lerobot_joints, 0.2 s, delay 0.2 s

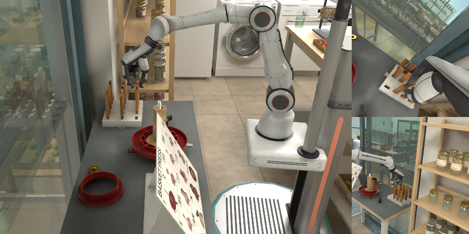R joints 8 13 92 0 50 -36, 698 -32 176, -6 -1 -100, 99 14 -6, 7, tips 21 46 177, 22 86 178, 9 62 105, -14 57 94, -31 56 85. Torso joints 390. Base. Camera 388 1469 870, 7 -87 -49, -99 -10 2
{"j1.pos": 7.6, "j2.pos": 13.5, "j3.pos": 91.8, "j4.pos": -0.3, "j5.pos": 49.6, "j6.pos": -35.6, "grip.pos": 5, "thumb_x.pos": 21.1, "thumb_y.pos": 45.8, "thumb_z.pos": 176.9, "index_x.pos": 21.9, "index_y.pos": 86.5, "index_z.pos": 178.4, "middle_x.pos": 8.7, "middle_y.pos": 61.9, "middle_z.pos": 105.4, "ring_x.pos": -14.3, "ring_y.pos": 57.4, "ring_z.pos": 93.8, "little_x.pos": -30.6, "little_y.pos": 55.7, "little_z.pos": 84.9, "t1.pos": 390.5, "forward.pos": 0.0, "left.pos": 0.0, "turn_left.pos": 0.0}

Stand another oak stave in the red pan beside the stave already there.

{"j1.pos": 7.5, "j2.pos": 13.5, "j3.pos": 92.0, "j4.pos": -0.2, "j5.pos": 49.4, "j6.pos": -35.2, "grip.pos": 5, "thumb_x.pos": 21.2, "thumb_y.pos": 45.8, "thumb_z.pos": 176.9, "index_x.pos": 21.6, "index_y.pos": 86.4, "index_z.pos": 178.4, "middle_x.pos": 8.3, "middle_y.pos": 61.4, "middle_z.pos": 104.8, "ring_x.pos": -14.4, "ring_y.pos": 57.5, "ring_z.pos": 92.9, "little_x.pos": -30.2, "little_y.pos": 55.7, "little_z.pos": 85.0, "t1.pos": 390.5, "forward.pos": 0.0, "left.pos": 0.0, "turn_left.pos": 0.0}
